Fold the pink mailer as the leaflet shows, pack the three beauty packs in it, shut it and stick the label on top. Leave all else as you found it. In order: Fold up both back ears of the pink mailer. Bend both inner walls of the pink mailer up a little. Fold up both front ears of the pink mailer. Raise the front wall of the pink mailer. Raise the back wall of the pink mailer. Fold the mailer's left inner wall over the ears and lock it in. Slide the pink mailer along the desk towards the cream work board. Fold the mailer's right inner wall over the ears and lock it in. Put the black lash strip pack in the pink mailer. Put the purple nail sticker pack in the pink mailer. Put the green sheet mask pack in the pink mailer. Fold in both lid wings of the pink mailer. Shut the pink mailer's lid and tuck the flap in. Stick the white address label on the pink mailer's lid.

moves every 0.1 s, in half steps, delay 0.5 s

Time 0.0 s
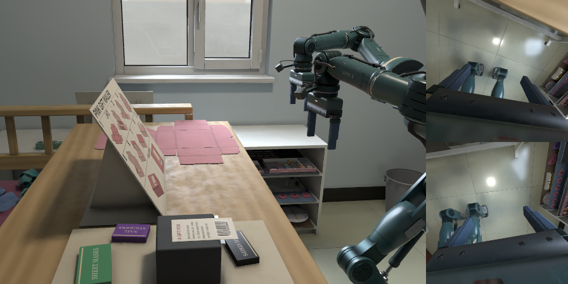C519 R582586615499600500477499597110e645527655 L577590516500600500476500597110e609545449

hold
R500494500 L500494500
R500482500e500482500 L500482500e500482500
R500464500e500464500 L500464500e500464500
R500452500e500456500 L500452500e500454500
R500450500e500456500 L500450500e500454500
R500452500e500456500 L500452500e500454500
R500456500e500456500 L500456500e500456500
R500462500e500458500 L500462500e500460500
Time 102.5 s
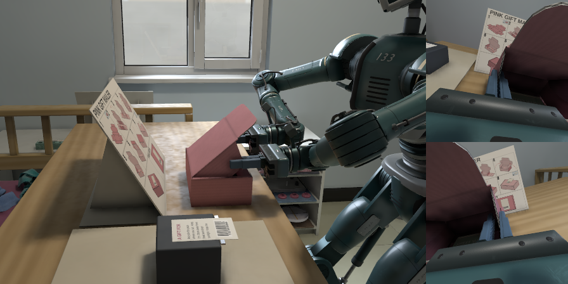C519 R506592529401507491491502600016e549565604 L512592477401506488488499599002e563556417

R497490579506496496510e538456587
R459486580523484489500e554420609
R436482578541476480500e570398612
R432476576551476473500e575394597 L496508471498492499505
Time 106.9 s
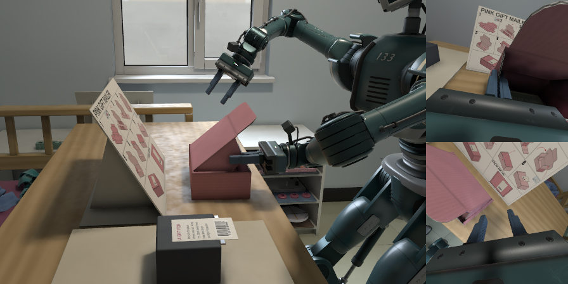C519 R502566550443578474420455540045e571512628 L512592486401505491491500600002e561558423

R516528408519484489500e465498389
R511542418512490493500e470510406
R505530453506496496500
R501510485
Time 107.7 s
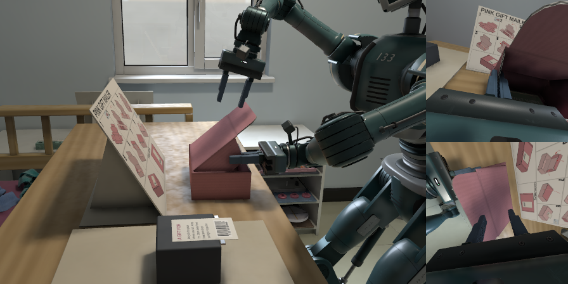C519 R512563509474597499404474493048e552496581 L512592486401505491491500600002e561558423

R497500501
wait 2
R502504501
R514514503500498500500
R529526505500496500500
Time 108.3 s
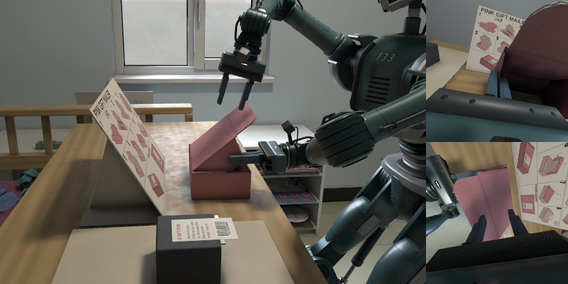C519 R512563509474596499404474494048e551497579 L512592486401505491491499600002e561558423

R530534503499496502500
R523536502499498506503
R519538502500500509503
R512538503500500509500e501498494
R504536502498500508500e500498491
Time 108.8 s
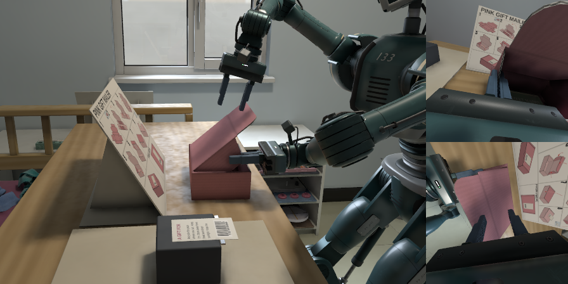C519 R513564509474596499404474493048e551497580 L512592486401505491491499600002e561558423

R497532501498500508500
R491530500500500509500
R487526498500500509500
R485520499500500509500
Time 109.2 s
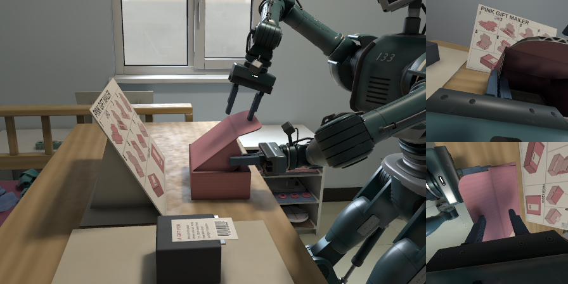C519 R518571510469595498405469492050e551497581 L512593486401506491491500600003e561558423

R485516499500500509500
R488512501
hold
hold
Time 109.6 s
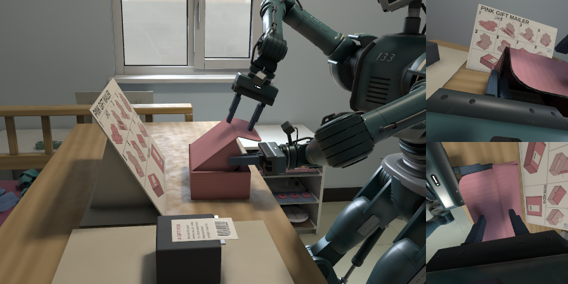C519 R518577510463593497407463492051e551497580 L512593486401506491491500600002e561558423

hold
L500500500500502500514
hold
L519500502
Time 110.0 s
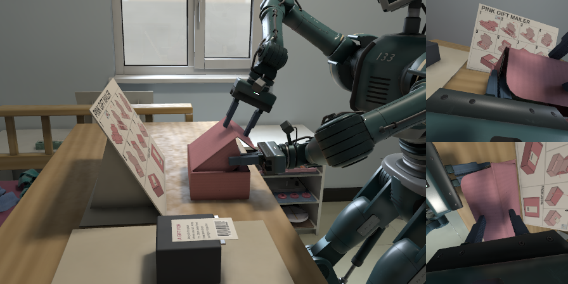C519 R516580509458591496409458492051e550498579 L512593485401507490490500599002e561558423

L538502503
L551502505e512534499
L552502503e519546494
L540502491e524538483
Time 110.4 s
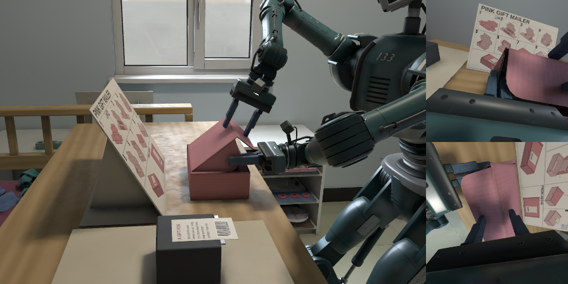C519 R516580510458591496409458492051e550498579 L512593485401507490490500600004e561558423

L523500476502498501504e530526466
L509498449e549518440
L497496428499500497508
L468488424502504481500
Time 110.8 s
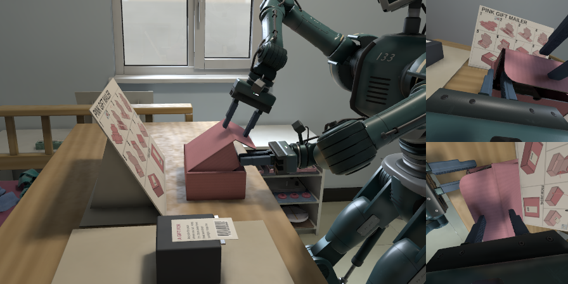C519 R516580510458591496409458492051e550498579 L519593486401507491491500600016e562561422

L439482433509508462508
L425482444515510452500e548404430
L424486454515510445511
L429494472516510443500
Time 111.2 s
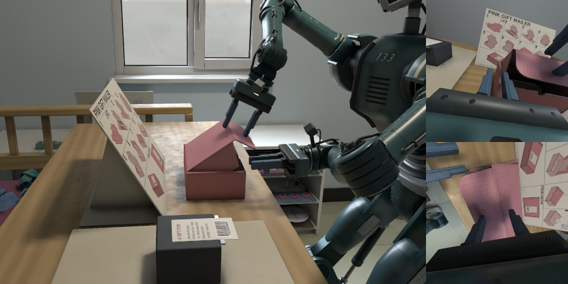C519 R516580510458591496410458492051e550498579 L525593480401507490490499600020e569568415

L435500491517510442515
L437502501517510442500
Re500500500 L440502504517510442516e464474529
Re500500500 L442504505516510443500e454494540
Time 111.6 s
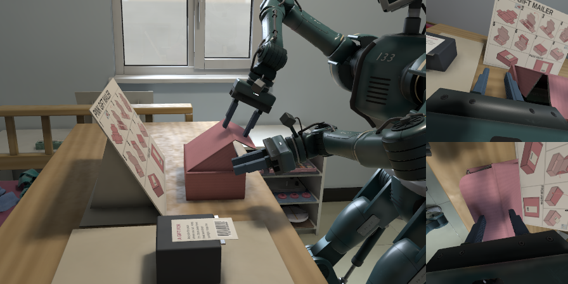C519 R516580510458591497410458492051e550498579 L512589464407535497495495600038e580553397

L445504509516512443500
L450504516515510447511
L457506528514508453500
L462510537512508457500
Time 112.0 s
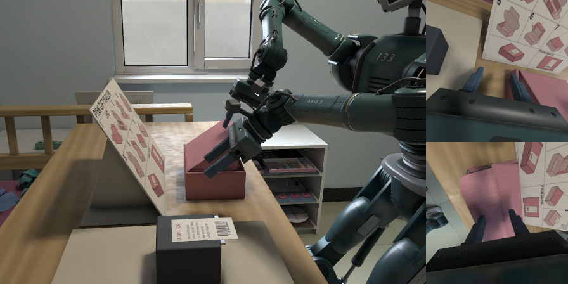C519 R516580510458591497410458492051e550498579 L499589462426567508497485599058e580539396

L468514551511508463505
L479522576509506473500
L487532591505502480504
L492538594503500484500
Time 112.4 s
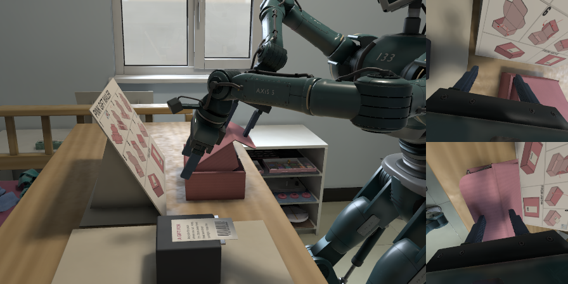C519 R516580510458591497410458492051e550498578 L486589464460589522496475597078e568538408

L496544581503500488500
L503552553
L508554529500500500500e498520513
L514550518
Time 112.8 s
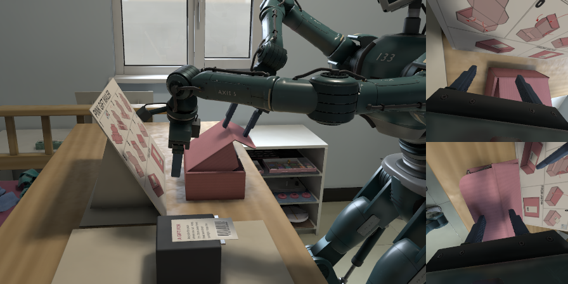C519 R516580510458591497410458492051e550498578 L479593479490594532494468594089e555540430

L520538514
L526520506
L525508503
L517506502
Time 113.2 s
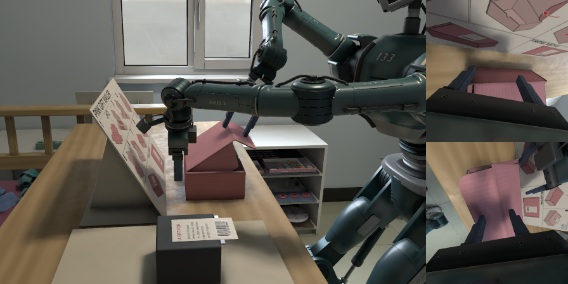C519 R516580510458591496410458492051e550498578 L480603494497594533492467594090e551546448

hold
hold
R489512499499500506500
R485522499499500511500
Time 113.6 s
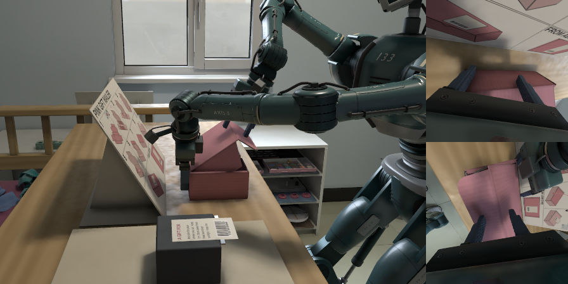C519 R516580510459591496409458492051e550498579 L484609496496594533492466594090e552549444

R483524498499500511500
R483520498499500511500
R483516498500500509500
R485514499499502506500
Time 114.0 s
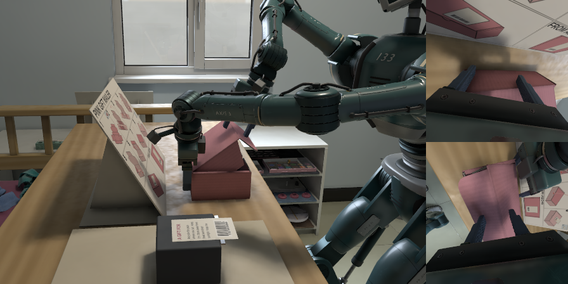C519 R516580510458591496409458492051e550498579 L485609496496594533491466594090e552549442

R487514500
R491516500
R494510499501500503500
hold
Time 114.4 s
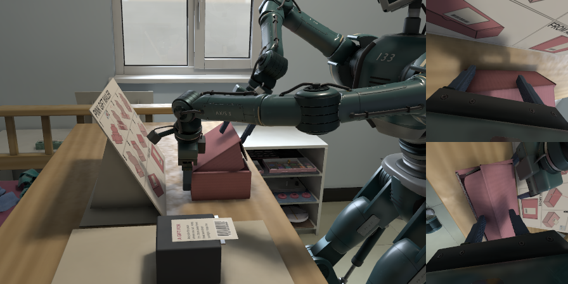C519 R513585509452588496413452492051e549500577 L485609496496594533491466594090e552549442

R496502500
hold
hold
R497510501
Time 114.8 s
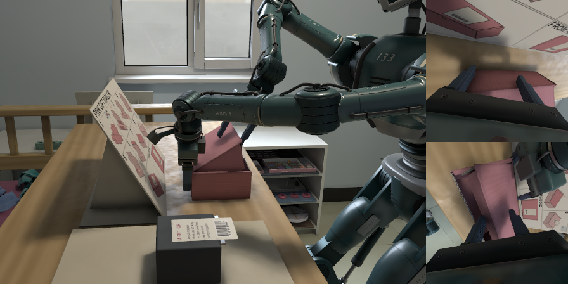C519 R512587509451587496413451493051e548501576 L485609496496594533491466594090e552549442

R499518502e497502492
R502524501
R506522501
R514522503
R523522502500500500513
R525524503500500496500
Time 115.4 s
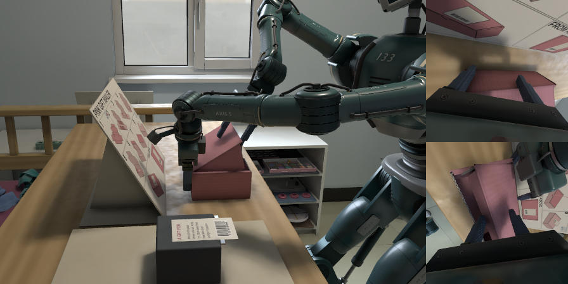C519 R512588509451587496413451492051e548502575 L485609496496594533491466594090e552549442

R523526502500500491515
R517526502502500487500
R517528502503500486500
R513526502501500485500
